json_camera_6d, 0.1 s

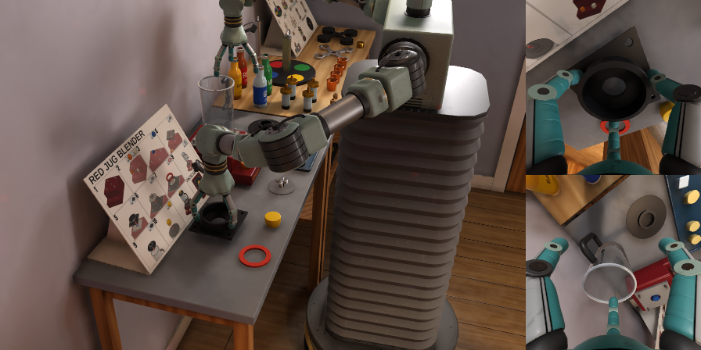R -97 -372 2080, 0 83 56, 20 55 -81, 138, tips 0 -77 147, 67 39 147, -67 39 147. L -123 109 1671, 0 83 56, 32 -53 78, 97, tips 0 59 147, 48 -27 147, -48 -27 147. Base. Camera 1084, 0 -83 -56
{"right": {"position": [-0.097, -0.372, 2.080], "rotation": [0.980, -0.113, 0.163, 0.199, 0.547, -0.813], "gripper": 0.138, "thumb": [0.000, -0.077, 0.147], "index": [0.067, 0.039, 0.147], "middle": [-0.067, 0.039, 0.147]}, "left": {"position": [-0.123, 0.109, 1.671], "rotation": [-0.947, -0.178, 0.267, 0.321, -0.531, 0.784], "gripper": 0.097, "thumb": [0.000, 0.059, 0.147], "index": [0.048, -0.027, 0.147], "middle": [-0.048, -0.027, 0.147]}, "base": [0.000, 0.000, 0.000]}

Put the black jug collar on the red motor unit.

{"right": {"position": [-0.097, -0.373, 2.081], "rotation": [0.980, -0.113, 0.164, 0.199, 0.546, -0.814], "gripper": 0.138, "thumb": [0.000, -0.077, 0.147], "index": [0.067, 0.039, 0.147], "middle": [-0.067, 0.039, 0.147]}, "left": {"position": [-0.126, 0.045, 1.663], "rotation": [-0.947, -0.177, 0.268, 0.321, -0.531, 0.784], "gripper": 0.082, "thumb": [0.000, 0.039, 0.146], "index": [0.021, -0.011, 0.142], "middle": [-0.020, -0.012, 0.142]}, "base": [0.000, 0.000, 0.000]}
